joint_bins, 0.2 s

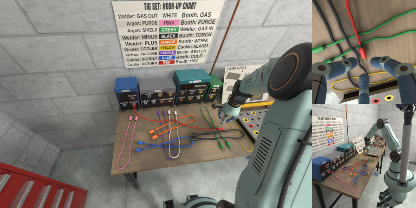R joints 32 25 103 2 42 17, 408 -275 108, 1 -6 -100, 64 -77 6, 26, tips 0 -21 146, 18 10 147, -19 11 147. Torso joints 283. Base. Head -8 46. Camera 52 199 685, 69 -10 -72, -14 -99 0

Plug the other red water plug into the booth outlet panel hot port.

127 129 128 127 127 89 47 128 128 128 128 128 128 128 128 128 128 128 128 128 128 128
